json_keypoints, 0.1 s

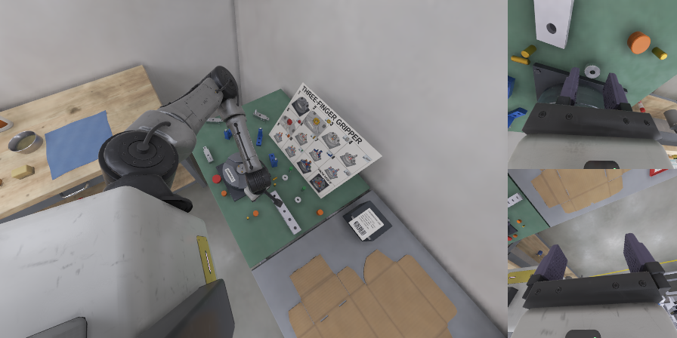R 319 -408 546, 0 0 -100, 0 -100 0, 94. L 262 240 52, 0 0 -100, -93 -36 0, 41. Base. Head 70 66. Camera 180 56 768, 14 38 -91, 94 -34 0
{"right": {"points": [318.5, -408.3, 666.3, 318.5, -351.2, 546.3, 318.5, -465.2, 546.2]}, "left": {"points": [261.9, 240.1, 171.6, 233.6, 229.4, 51.6, 290.6, 251.1, 51.7]}, "base": [0.0, 0.0, 0.000], "head": [1.222, 1.151]}

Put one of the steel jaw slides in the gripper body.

{"right": {"points": [318.5, -408.1, 666.2, 318.5, -351.0, 546.3, 318.5, -465.0, 546.2]}, "left": {"points": [261.9, 240.0, 182.6, 235.0, 229.9, 62.5, 289.2, 250.6, 62.7]}, "base": [0.0, -0.1, 0.000]}
